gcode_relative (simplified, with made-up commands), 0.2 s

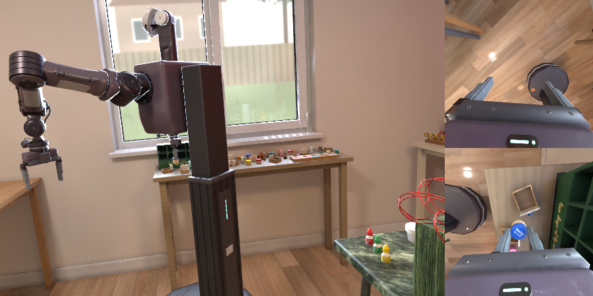R 508 -433 95, 0 1 -100, 71 -70 -1, 34. L 372 411 189, 0 0 -100, 0 -100 0, 110. Base. Camera -892 979 481, 58 -79 -17, -81 -58 -7

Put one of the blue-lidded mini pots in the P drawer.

T1 G91 G1 X35.0 Y20.3 Z-2.3 A-0.1 B-0.1 C10.8 S29.3
T2 G91 G1 X0.1 Y0.4 Z-0.3
